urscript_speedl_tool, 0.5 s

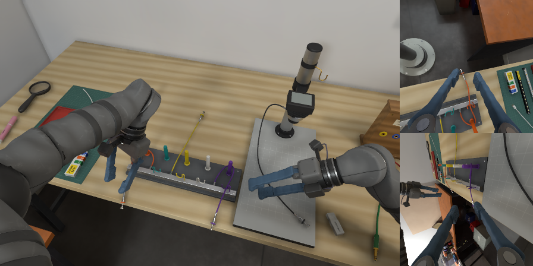R 157 622 354, -81 58 10, 58 81 2, 41. L -218 636 383, -34 89 -30, -80 -10 59, 37. Camera 746, 0 75 66, 100 -1 0

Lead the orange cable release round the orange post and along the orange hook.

speedl(in_tool([0.000, 0.000, 0.000, 0.00, 0.00, 0.00]), a=5) # right
rq_move(171) # right
speedl(in_tool([0.000, 0.000, 0.000, 0.00, 0.00, 0.00]), a=5) # left
rq_move(171) # left
